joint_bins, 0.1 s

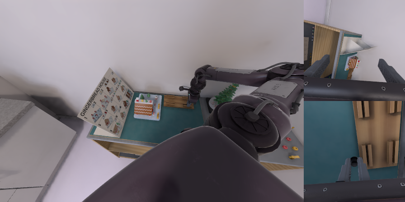R joints 87 99 -113 98 -64 -3 -134, 298 -544 94, 0 0 -100, 67 -75 0, 14. L joints 105 146 -86 122 -72 48 138, 262 438 365, 66 -56 -50, 45 -23 86, 110. Torso joints 859. Base. Head -38 52. Camera 111 -47 713, 49 -38 -79, -61 -79 0

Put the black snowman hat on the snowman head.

128 116 132 125 124 129 127 1 128 128 128 128 128 128 128 255 128 128 128 128 128 128
